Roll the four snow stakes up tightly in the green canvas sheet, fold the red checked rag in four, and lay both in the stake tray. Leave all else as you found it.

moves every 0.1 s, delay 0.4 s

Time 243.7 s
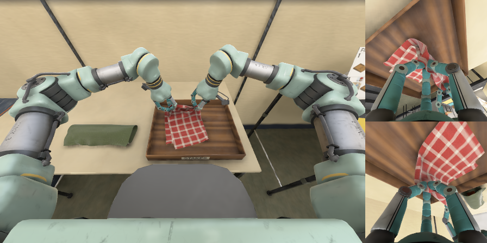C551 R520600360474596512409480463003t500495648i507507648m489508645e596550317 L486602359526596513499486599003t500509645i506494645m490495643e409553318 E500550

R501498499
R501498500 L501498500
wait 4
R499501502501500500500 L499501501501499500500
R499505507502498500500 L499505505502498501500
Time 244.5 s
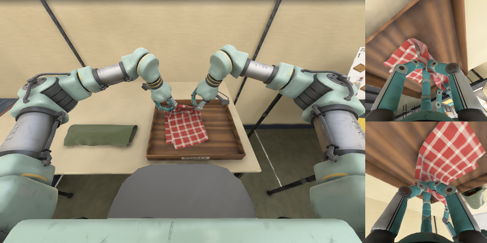C551 R520600360474596513409480463003t500495648i507507648m489508645e597550317 L486602360526596513499486599003t500509645i506494645m490495643e409553318 E500550

R498512514503496500500 L498510510503496501500
R497517521504495500500 L497515516504494501500
R497521526505494500500 L497519520505493500500
R496524529505493500500 L497521522505493500500
R497525529505493500500 L497522523505493500500
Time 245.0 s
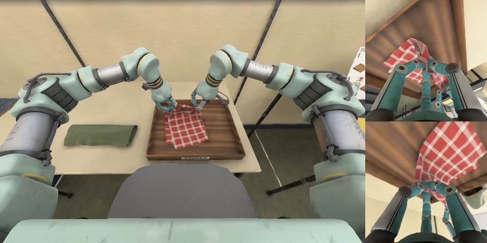C550 R520601361474596513409480463003t500495648i507507648m489508645e596550317 L486602360526595514498486599003t500509645i506494645m490495643e409553318 E500550

R497525528505494500500 L497523522505494500500
R498525525504495500500 L497523519504495500500
R499524522 L498523517
R499523519 L499522514
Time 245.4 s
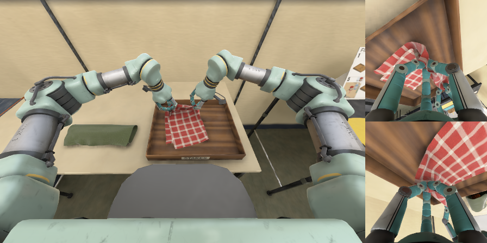C551 R520607368473595515412482457003t500495648i507507648m489508645e593554319 L485608366524595520492482598003t500509645i506494645m490495643e410557319 E500550

R500521517 L500521513
R500518514 L500519510
R500516511i485489490 L500516509
R500510508t500504495i493493493m505496496 L500511506t500498498i496505496m501500499
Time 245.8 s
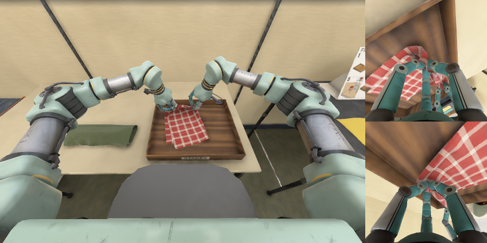C551 R519614376472594517414483451003t500495648i507507648m489508645e589558320 L485615372523594525487478597003t500509645i506494645m490495643e412561319 E500550

R500506505t500488499i507502498m494502500 Lt500511500i510497500m492495502
Rt500478499i517508499m486507501 L500502501t500520501i519492501m485491503
Rt500476500i519510501m485508503 Lt500520502i519490502m485491504
Rt500485500i514507501m490505502 Lt500511501
